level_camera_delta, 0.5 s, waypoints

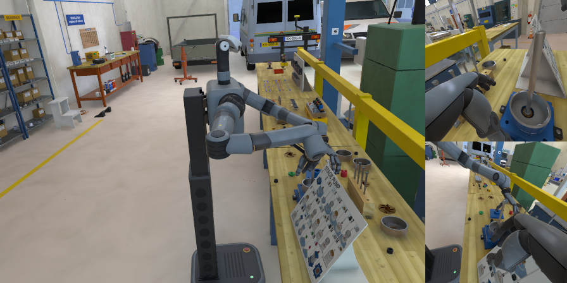R 329 651 1188, -33 91 26, 62 0 79, 24, tips 17 27 124, 25 67 124, 6 67 125, -13 40 66. L 515 781 1441, -34 90 -28, -63 0 78, 96, tips 17 20 118, 30 -112 120, 6 -113 121, -19 -114 117. Base. Camera 933, -3 38 92, 100 7 0

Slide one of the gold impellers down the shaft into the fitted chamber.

R500500499500500500501t500500500i500501500m500501500r500500500 L508495507500500500500t500499500i500501500m500508501r501504501 B500500500
